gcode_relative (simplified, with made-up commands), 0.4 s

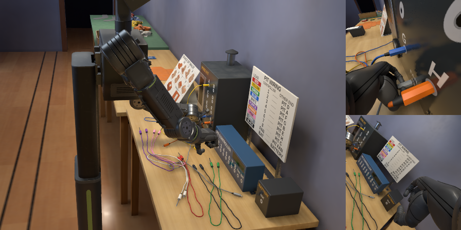R 298 -402 345, 31 14 -94, 85 40 34, 13, tips 14 22 91, 14 58 91, 6 37 62, -9 34 56, -18 33 50. L 531 312 33, 52 -13 -84, 2 -99 16, 1, tips 12 -31 89, 16 -50 91, 6 -38 53, -9 -36 47, -18 -35 43. Base. Camera -109 -1468 994, 23 88 -42, 97 -22 5

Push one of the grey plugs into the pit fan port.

T1 G91 G1 X0.5 Y0.3 Z0.0 A0.0 B0.0 C0.0 S13.3
T2 G91 G1 X0.4 Y-1.5 Z0.1 A-6.1 B0.1 C-0.2 S0.4
